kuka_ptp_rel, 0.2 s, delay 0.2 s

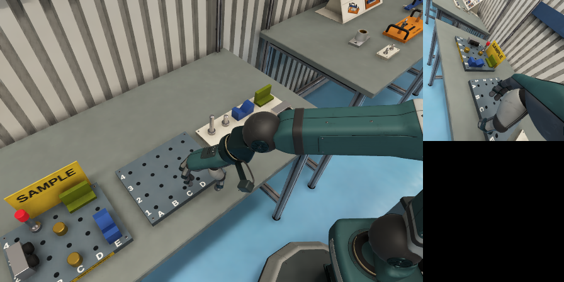R joints 18 -5 114 34 0, 511 -129 153, 0 0 -100, 95 -31 0, 53, tips 15 12 125, 24 79 126, 6 82 125. Torso joints 474. Base. Camera 504 227 733, -2 -65 -76, -100 3 1

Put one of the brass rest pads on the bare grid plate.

PTP_REL {A1 5.37, A2 0.59, A3 0.28, A4 -1.09, A5 0.12}
GRIP(46.3)
SET_thumb({thumb_x 0.0, thumb_y 1.6, thumb_z -0.1})
SET_index({index_x 0.0, index_y -0.9, index_z -0.1})
SET_middle({middle_x 0.0, middle_y -1.9, middle_z -0.6})
